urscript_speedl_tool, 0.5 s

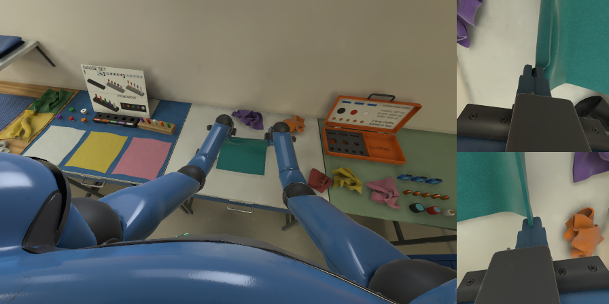R 235 791 570, 3 91 41, 6 -41 91, 3. L 5 791 609, 11 91 39, -25 40 -88, 5. Base. Head 10 58. Camera 1689, 0 85 53, 100 0 0

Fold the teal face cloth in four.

speedl(in_tool([0.009, -0.058, -0.061, -0.15, 0.03, -0.07]), a=5) # right
rq_move(247) # right
speedl(in_tool([-0.001, 0.058, -0.062, 0.16, 0.03, 0.07]), a=5) # left
rq_move(237) # left
set_base([0.000, 0.000, 0.000])
set_head([0.00, 0.00])
